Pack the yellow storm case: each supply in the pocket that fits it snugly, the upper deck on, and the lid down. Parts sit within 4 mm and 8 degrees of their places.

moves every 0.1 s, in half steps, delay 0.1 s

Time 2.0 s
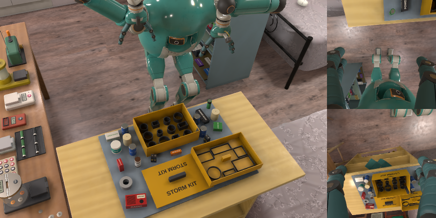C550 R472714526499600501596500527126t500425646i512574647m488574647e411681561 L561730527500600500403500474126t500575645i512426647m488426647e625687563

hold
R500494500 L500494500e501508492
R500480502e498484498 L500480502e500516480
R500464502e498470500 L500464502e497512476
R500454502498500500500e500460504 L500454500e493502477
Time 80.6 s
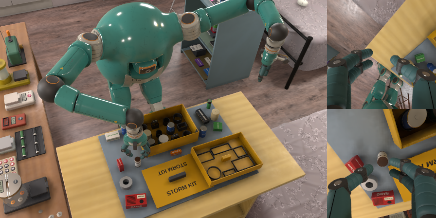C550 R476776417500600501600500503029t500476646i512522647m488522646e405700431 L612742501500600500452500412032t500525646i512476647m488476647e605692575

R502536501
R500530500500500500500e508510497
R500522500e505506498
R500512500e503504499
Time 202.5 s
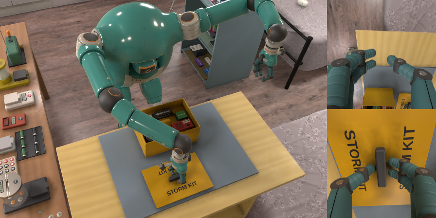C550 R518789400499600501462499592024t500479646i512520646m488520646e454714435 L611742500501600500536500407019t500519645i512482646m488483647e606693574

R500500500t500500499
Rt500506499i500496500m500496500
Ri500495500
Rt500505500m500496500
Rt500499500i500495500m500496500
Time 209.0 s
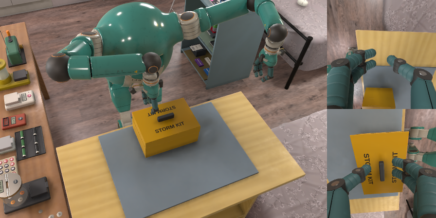C550 R489738450498600504463496593038t500472646i512527646m488527646e416678437 L611742500501600500536500407019t500519645i512482646m488483647e606693574

hold
hold
hold
hold
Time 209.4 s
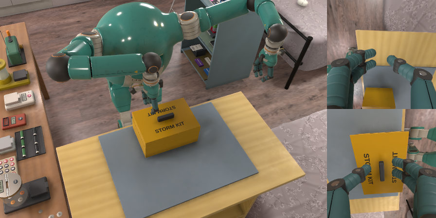C550 R489738450498600504463496593038t500472646i512527646m488527646e416678437 L611742500501600500536500407019t500519645i512482646m488483647e606693574

hold
hold
hold
hold
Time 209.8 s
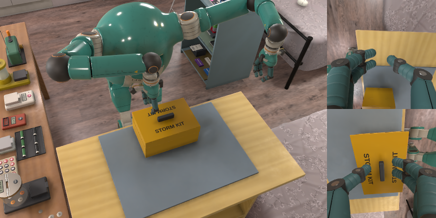C550 R489738450498600504463496593038t500472646i512527646m488527646e416678437 L611742500501600500536500407019t500519645i512482646m488483647e606693574

done
